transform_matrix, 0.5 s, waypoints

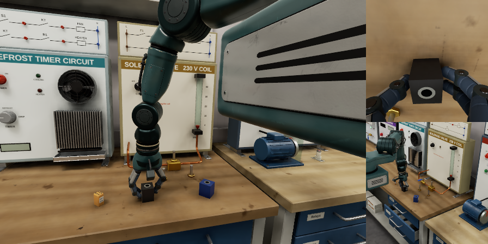R 473 222 25, 14 0 -99, -3 100 0, 32, tips 0 -24 122, 10 23 123, -10 23 123. Camera -13 267 313, 94 -28 -18, -28 -96 3
matrix: -0.990 -0.033 0.139 0.473 -0.033 0.999 0.000 0.222 -0.139 -0.004 -0.990 0.025; gripper: 0.032; thumb: 0.000 -0.024 0.122; index: 0.010 0.023 0.123; middle: -0.010 0.023 0.123

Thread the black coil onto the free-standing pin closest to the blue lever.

matrix: -0.990 -0.042 0.138 0.474 -0.042 0.999 0.001 0.221 -0.138 -0.005 -0.990 0.047; gripper: 0.012; thumb: 0.000 0.004 0.111; index: 0.010 0.002 0.116; middle: -0.010 0.002 0.116
